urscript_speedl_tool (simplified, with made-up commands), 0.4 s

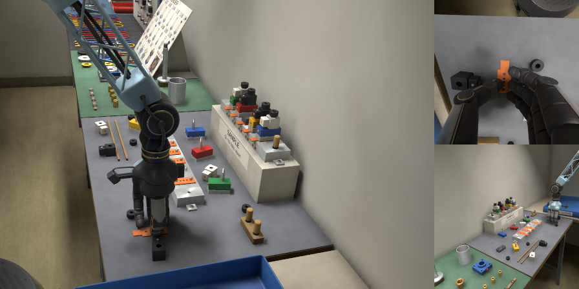R -91 656 817, 0 100 0, -30 0 95, 7, tips 0 -19 176, 30 12 178, 0 11 178, -30 11 178. Camera 681, 4 47 88, 100 -9 0

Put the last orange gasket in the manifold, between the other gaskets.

speedl(in_tool([-0.003, 0.006, -0.028, 0.00, 0.00, 0.00]), a=5)
rq_move(255)
set_thumb([0.000, 0.011, -0.003])
set_index([0.000, -0.005, 0.000])
set_middle([0.000, -0.004, -0.001])
set_ring([0.000, -0.010, -0.003])
